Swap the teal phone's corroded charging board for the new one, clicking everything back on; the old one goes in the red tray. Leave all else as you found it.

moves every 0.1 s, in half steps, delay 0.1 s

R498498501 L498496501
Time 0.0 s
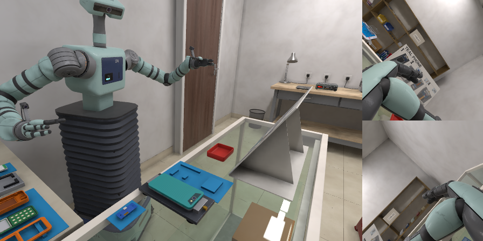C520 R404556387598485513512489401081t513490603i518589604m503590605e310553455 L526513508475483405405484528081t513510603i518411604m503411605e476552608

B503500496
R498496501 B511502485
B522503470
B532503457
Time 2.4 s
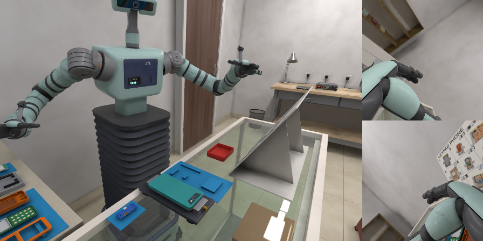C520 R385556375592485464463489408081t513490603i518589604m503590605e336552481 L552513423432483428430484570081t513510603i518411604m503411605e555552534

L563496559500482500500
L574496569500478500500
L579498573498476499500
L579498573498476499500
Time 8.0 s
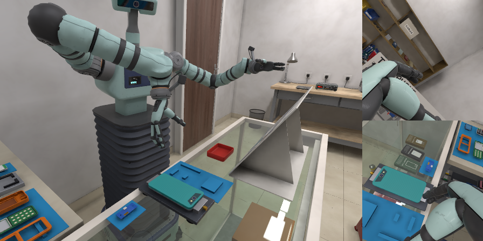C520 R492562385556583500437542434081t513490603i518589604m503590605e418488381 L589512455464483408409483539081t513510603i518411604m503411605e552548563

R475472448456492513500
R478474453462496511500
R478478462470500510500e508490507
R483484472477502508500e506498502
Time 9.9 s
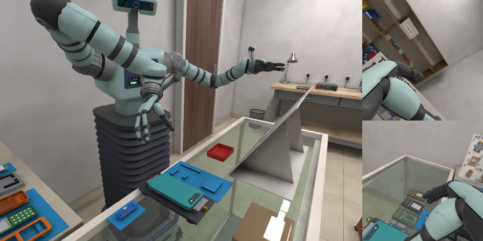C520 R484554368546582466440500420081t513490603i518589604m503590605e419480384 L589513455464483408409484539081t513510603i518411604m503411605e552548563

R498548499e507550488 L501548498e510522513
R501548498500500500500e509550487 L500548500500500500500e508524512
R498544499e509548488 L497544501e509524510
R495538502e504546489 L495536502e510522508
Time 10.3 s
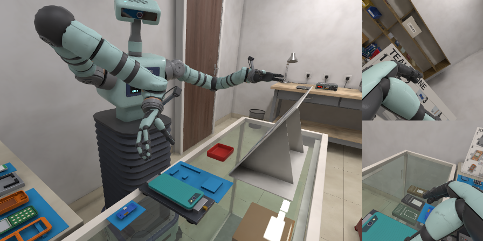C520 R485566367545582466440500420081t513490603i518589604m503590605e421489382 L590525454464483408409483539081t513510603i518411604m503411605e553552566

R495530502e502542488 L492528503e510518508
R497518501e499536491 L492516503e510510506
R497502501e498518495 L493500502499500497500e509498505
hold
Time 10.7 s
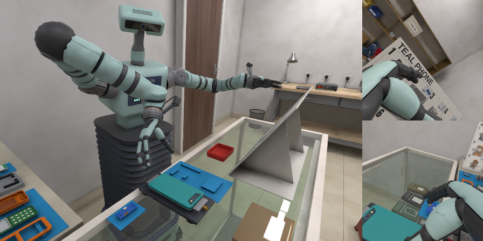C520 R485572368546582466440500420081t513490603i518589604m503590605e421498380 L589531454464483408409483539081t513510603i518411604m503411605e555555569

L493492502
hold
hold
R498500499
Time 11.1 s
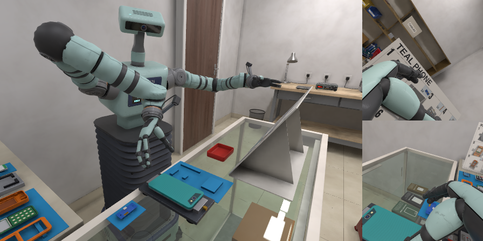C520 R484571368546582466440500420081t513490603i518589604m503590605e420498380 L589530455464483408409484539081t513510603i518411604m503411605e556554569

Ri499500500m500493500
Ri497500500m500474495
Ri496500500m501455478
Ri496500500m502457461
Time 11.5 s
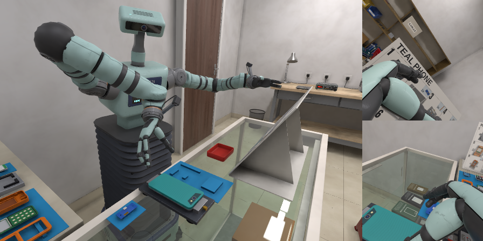C520 R484571368546582466440500420078t513490603i516589604m504572603e420498380 L589530455464483408409484539081t513510603i518411604m503411605e556554569

Rm500475465
hold
Rm501498492
hold
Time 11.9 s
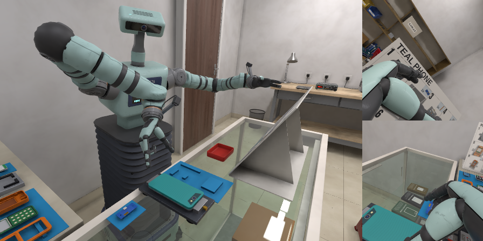C520 R484571368546582466440500420060t513489603i513588604m505537565e420498380 L589530455464483408409484539081t513510603i518411604m503411605e556554569

R498502499498500499500
R509518493
R522538483499502497500
R532556474
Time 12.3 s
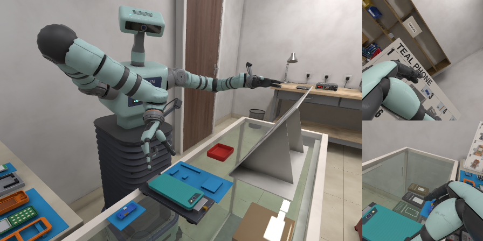C520 R486574366546582465440500420060t513489603i513588604m505536563e422500379 L589530455464483408409484539081t513510603i518411604m503411605e556554569

R535564471499502497500
R528554477
R518540486
R510530491
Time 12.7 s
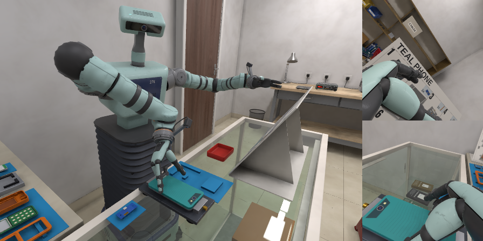C520 R493587361546581464439500421060t513489603i513588604m505536563e431509378 L589531454464483408409484539081t513510603i518411604m503411605e556554569

R504522495
R501510498
hold
hold
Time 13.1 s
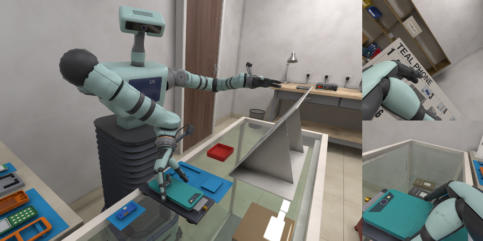C520 R495591360546581464439500421060t513489603i513588604m505536563e434513377 L589530455464483408409484539081t513510603i518411604m503411605e556554569

Rt500503501i500497501
Rt500508501i500491501
Rt500511501i500488501
Rt500512500
Rt500502501i500499500
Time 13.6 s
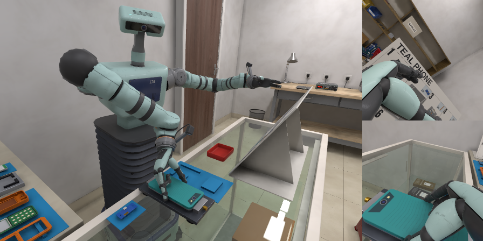C520 R495591360546581464439500421047t513498605i513580606m505536563e434513377 L589530455464483408409484539081t513510603i518411604m503411605e556554569

Rt500510502i500492502m500500498
Rt501521502i501479502m500500497
Rt501526500i502473501
Ri502472500m500500497
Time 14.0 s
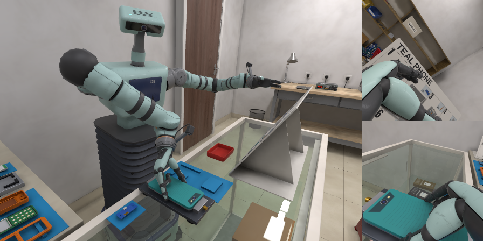C520 R495591360546581464439500421044t513501606i513579606m505536560e434513377 L589530455464483408409484539081t513510603i518411604m503411605e556554569

Rt500525499i501473500m500500497
hold
R497498501498500499500m500500497
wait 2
R498496499t501525499m500500498
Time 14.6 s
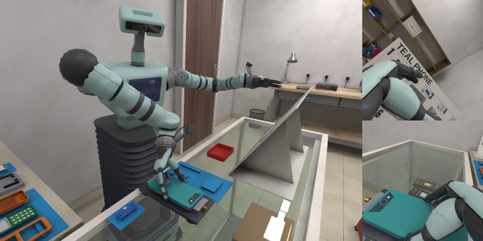C520 R495591360547581464439500421044t513501606i513579607m506537556e434513377 L589530455464483408409484539081t513510603i518411604m503411605e556554569

R498492499
hold
R497490501m500501499 L497496501
R497488501
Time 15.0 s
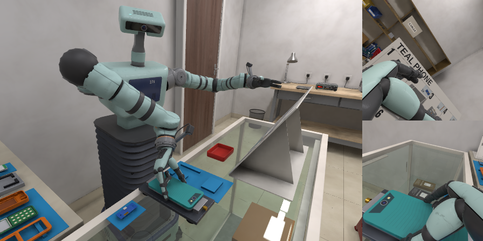C520 R495591360547581464439500421044t512501605i512579607m506537554e433513377 L589530454464483408409484539081t513510603i518411604m503411605e556554569

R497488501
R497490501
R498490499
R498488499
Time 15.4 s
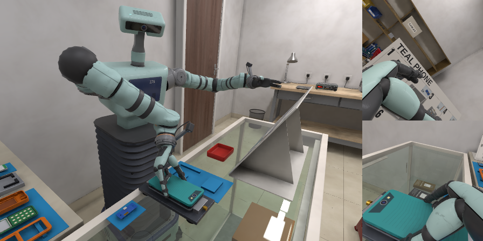C520 R495589360547581463439500421045t513501605i513578607m506538553e433512377 L589530455464483408409484539081t513510603i518411604m503411605e556554569

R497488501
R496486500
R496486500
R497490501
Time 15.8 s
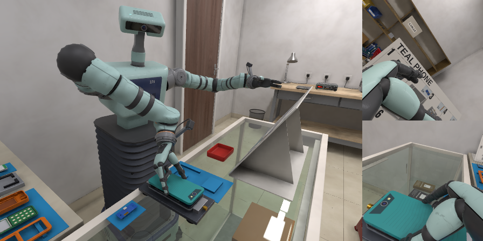C520 R495587360547581463439500421044t513501605i513578607m506538553e432510378 L589530455464483408409484539081t513510603i518411604m503411605e556554569

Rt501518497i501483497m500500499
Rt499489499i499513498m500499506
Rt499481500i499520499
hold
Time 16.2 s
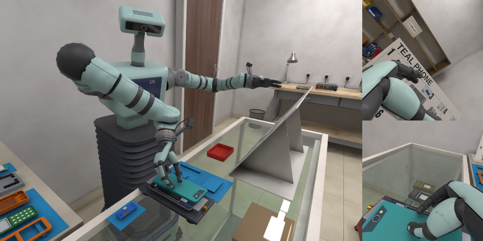C520 R495586360547581463439500421016t513519605i514560606m506537556e432510378 L589530455464483408409484539081t513510603i518411604m503411605e556554569

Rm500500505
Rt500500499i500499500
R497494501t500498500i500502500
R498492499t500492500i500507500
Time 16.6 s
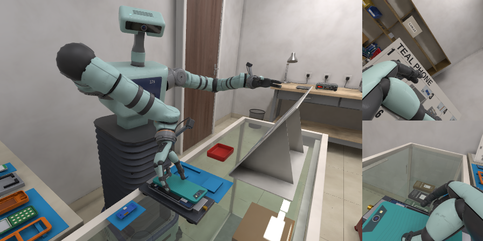C520 R495586360547581463439500421033t513508604i513571605m506536562e432510378 L589530455464483408409484539081t513510603i518411604m503411605e556554569

R498492499t500486500i500514500
Rt500484498i500515498
R496496500502500501500t500489498
hold
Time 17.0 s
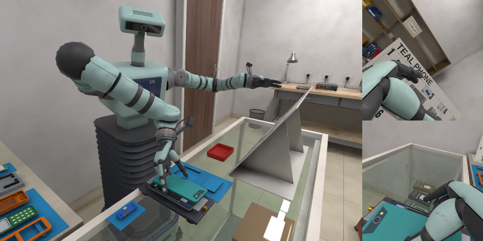C520 R495585360547581464439500421056t513493604i513586605m506536562e432509378 L589530455464483408409484539081t513510603i518411604m503411605e556554569

Rt500498500
hold
hold
R503498508497496503500
R510496513493494506500
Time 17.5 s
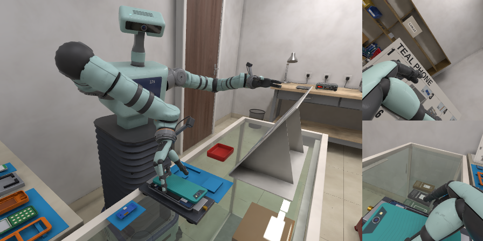C520 R495585360546581464439500421059t513489603i513586605m506536562e431509378 L589530455464483408409484539081t513510603i518411604m503411605e556554569

R513496516491494507500
R512496513492496505500
R506496507497498503500
R499496502
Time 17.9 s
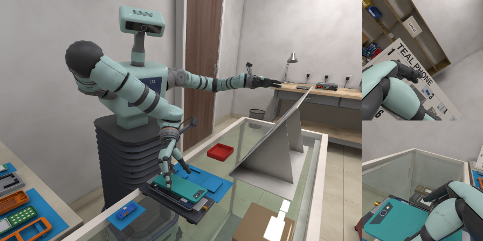C520 R498585363544581461442492419059t513489603i513586605m506536562e437508380 L589530455464483408409484539081t513510603i518411604m503411605e556554569

hold
hold
R495508502495500502500
R494520504492500503500
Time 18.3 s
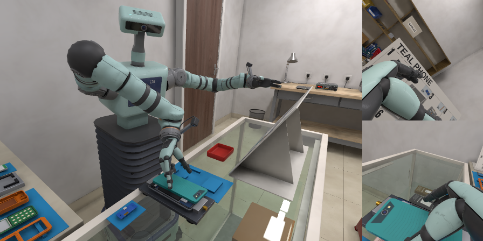C520 R498585363544581461443492419059t513489603i513586605m506536562e437508380 L589530455464483408409484539081t513510603i518411604m503411605e556554569

R497524503495500502500
R501522498
R499514497
hold
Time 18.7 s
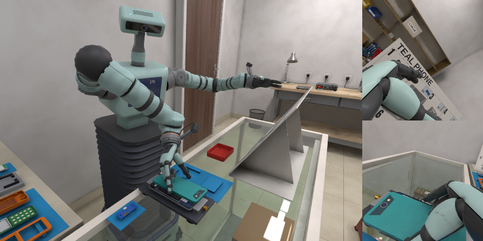C520 R498590363542581458443488419059t513489603i513586605m506536562e441511381 L589530455464483408409484539081t513510603i518411604m503411605e556554569

hold
R497496501t500503501i500497501
Rt500508501i500492500
Rt500511501i500489500
Rt500512500i500491499
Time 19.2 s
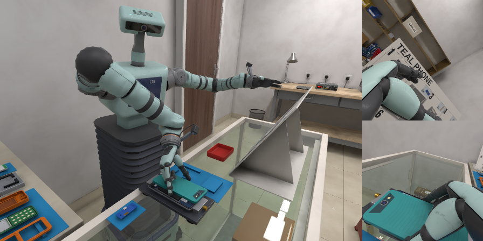C520 R498590363542581458443488419054t513492604i513582606m506536562e442511381 L589530455464483408409484539081t513510603i518411604m503411605e556554569

Rt500501501i500499501
Rt500504501i500494502m500500498
Rt500510502i500488502m500500497
Rt500512501i500487501
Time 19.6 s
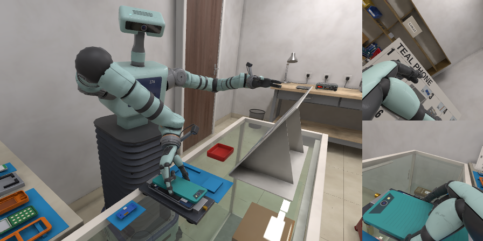C520 R498590363542581458443488419047t513498605i513580606m506536562e442511381 L589530455464483408409484539081t513510603i518411604m503411605e556554569

Ri500486501m500500497
Rm500500497
Ri500486501
Rm500500497
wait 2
R497496501m500500498
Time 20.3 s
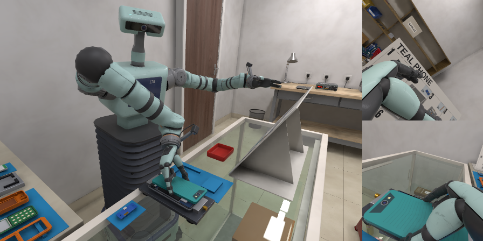C520 R498590363542581458443488419045t513501606i513580606m506537555e441511381 L589530455464483408409484539081t513510603i518411604m503411605e556554569

R497492501
R499486502
R497484501t500511501m500501499
R496482500
R497482501
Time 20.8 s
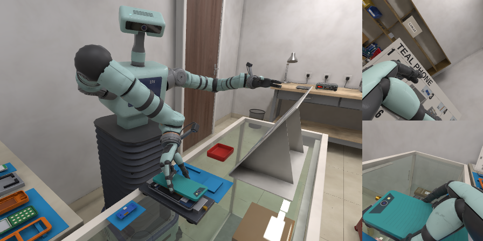C520 R498588363542580458443488419045t513500605i513579606m506537554e441510381 L589530455464483408409484539081t513510603i518411604m503411605e556554569

R498488499
R498494499
hold
hold
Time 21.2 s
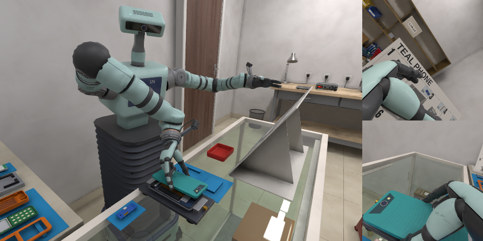C520 R498586363542581458443488419045t513500605i513579606m506537553e440509381 L589530455464483408409484539081t513510603i518411604m503411605e556554569

R510496519501502496500
R525496542504504495500
R541498561509504493500e551496528
R546500569510504491500
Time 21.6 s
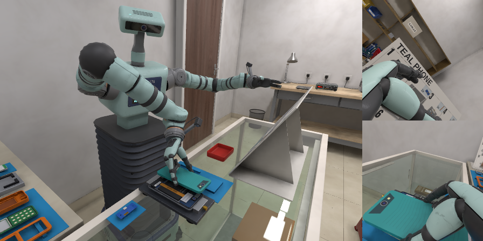C520 R502586369543580459441491420045t512500605i513579606m506537553e444509383 L589530455464483408409484539081t513510603i518411604m503411605e556554569

R539508560509504493500
R527518542506504496500
R513530522503502497500
R505536510
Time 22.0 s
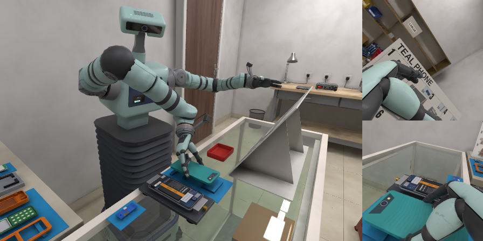C520 R510590381546581462438498421045t512500605i513579606m506537553e454510388 L589530455464483408409484539081t513510603i518411604m503411605e556554569

R500528504
R497516503
R497504501e505502504
hold
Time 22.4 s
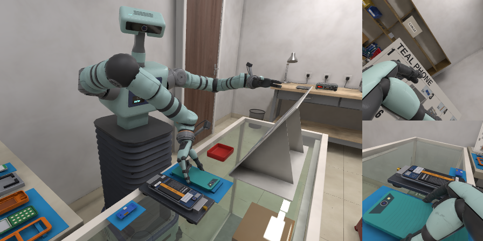C520 R511596381546581463438499421045t513500605i513579606m506537553e457515389 L589530455464483408409484539081t513510603i518411604m503411605e556554569

hold
hold
Ri501488501
Rt500509501i500492501
Rt500503501i500499501m500500502
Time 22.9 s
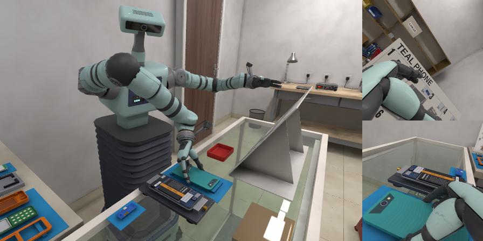C520 R511595382546581463438499421045t513500605i513579606m506537553e457515390 L589530455464483408409484539081t513510603i518411604m503411605e556554569

Rt500495500i500504500m500499506
Rt500491498i500509498m500499507
Rt500491498i500508498m500499506
Rm500500504
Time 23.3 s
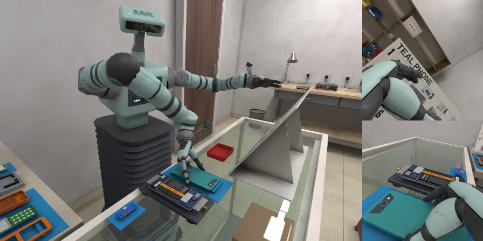C520 R511595382546581463438499421054t513494605i513585605m506536559e457515390 L589530455464483408409484539081t513510603i518411604m503411605e555554569

hold
hold
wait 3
R494480498500498500500
R491460496499494502500t500507501i500497501
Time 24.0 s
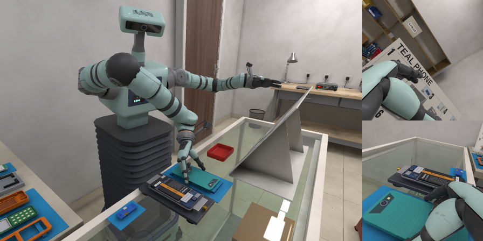C520 R511595382546581463438499421060t513489603i513588604m506536562e457515390 L589530455464483408409484539081t513510603i518411604m503411605e555554569

R485452494500486506500t500510498i500492499
R478456489500478511500t500514493i500488493
R477470487499470515500t500513488i500488489
R479486488498466516500t500511489i500490488
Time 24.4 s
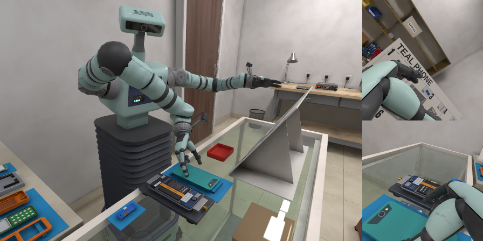C520 R508587380546583468447496415044t513500602i513578604m506536562e451507388 L589530455464483408409484539081t513510603i518411604m503411605e555554569

R480494490498466516500t501511493i501490493
R478496489499466515500t501510497i501490497
R476496489499466515500t499500500i500499499
R476496489499466515500t500501499i500498499
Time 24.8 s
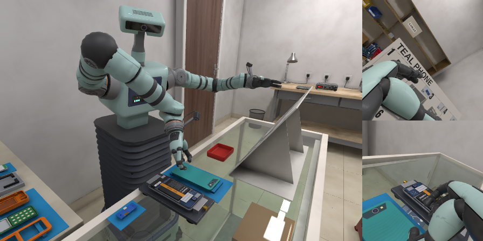C520 R504586378543588478472490405023t514514591i513565592m506536562e443502385 L589530455464483408409484539081t513510603i518411604m503411605e555554569

R477496487498466516500t500502499i500497499
R479496488498466516500
R478496489499466515500t500501500i500499500
R476498489499466515500t500502499i500497499m500500499
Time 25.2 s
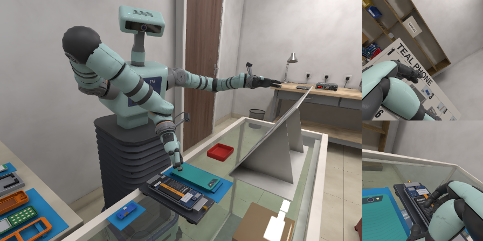C520 R500585376536592487499486401020t513517590i514561591m506536562e434499382 L589530455464483408409484539081t513510603i518411604m503411605e555554569

R478496489499466515500t500501500i500500501m499500500
R478496489498466516500t500502500i500498500
R478496489498466516500t501500501i500501501m500500501e449508487
R478498489501466515500e441522481
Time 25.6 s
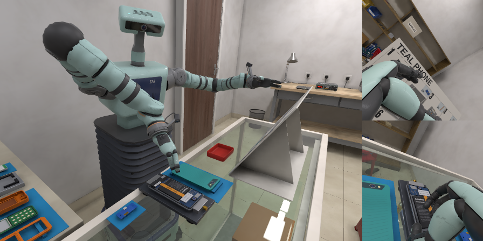C520 R495585374527596494527486405017t513518590i514560591m505536562e424498381 L589530455464483408409484539081t513510603i518411604m503411605e555554569

R479498488501466515500i500501500e444520485
R479496488499466515500e452518490
R478496489499466515500e457512494
R478498491499464515500e463514496
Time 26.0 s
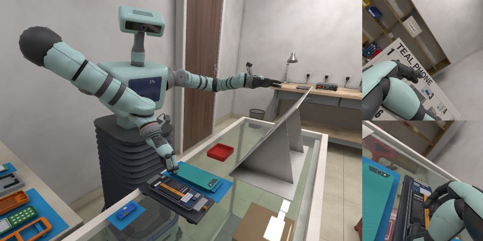C520 R490585371516599499552491415018t514518591i514561592m505536563e411501377 L589530455464483408409484539081t513510603i518411604m503411605e556554569

R479496492499464515500e468512499
R480496490499468515500e472506500
R484496492499474513500e479508498
R489498496498480510500
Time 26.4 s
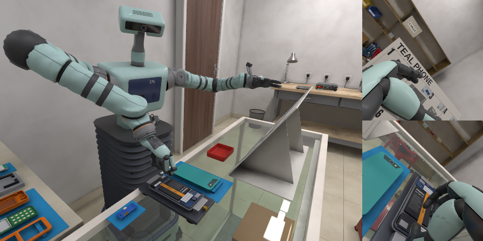C520 R486586369505600500573497432018t514518591i514561591m505536563e403503377 L589530455464483408409484539081t513510603i518411604m503411605e556555569

R492498499498488506500
hold
hold
hold
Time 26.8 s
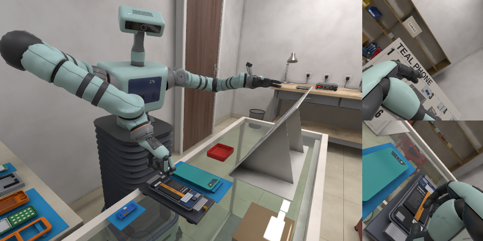C520 R484585368500600500579500439018t514518591i514561591m505536563e401504377 L589530455464483408409484539081t513510603i518411604m503411605e555554569

R496516499
R496532500
R497530501503498499500
R497520501
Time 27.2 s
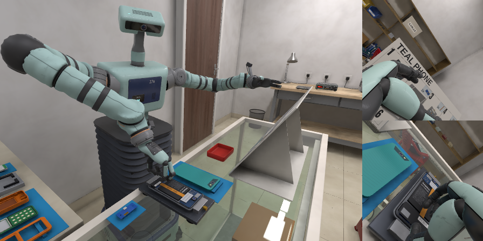C520 R484590368500600500580500439018t514518591i514561591m505536563e402506376 L589530455464483408409484539081t513510603i518411604m503411605e556554569

R497510501500500500500
R497500501
hold
Rt500503500i500498501
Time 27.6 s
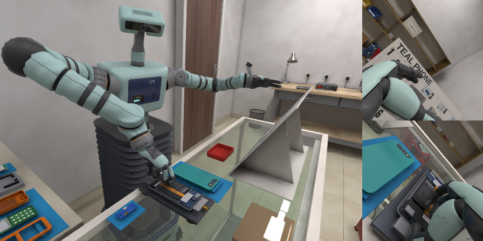C520 R484592368500600500580500440018t514518591i514561591m505536563e403507375 L589530455464483408409484539081t513510603i518411604m503411605e555554569

Rt500505499i500495500
hold
Rt500503500i501495500
Rt500502500i500495500
hold
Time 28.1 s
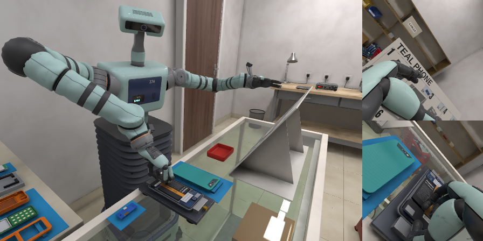C520 R484592368500600500580500440011t514523590i514556591m505536563e403507375 L589530455464483408409484539081t513510603i518411604m503411605e556554569

Rt500502500i500500501
Rt500503500i500501500
Rt500500499i500498499
Rt500501498i501495498m500500498
Rm500500497
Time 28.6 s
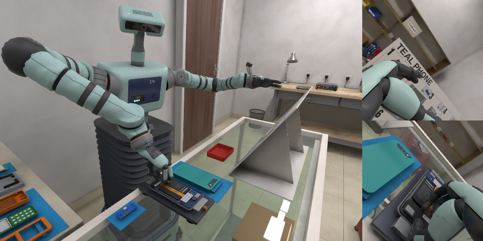C520 R484592368500600500580500440009t514525591i514555592m505536563e403507375 L589530455464483408409484539081t513510603i518411604m503411605e555554569

Rt500503499
Rm500500497
Rm500500497
hold
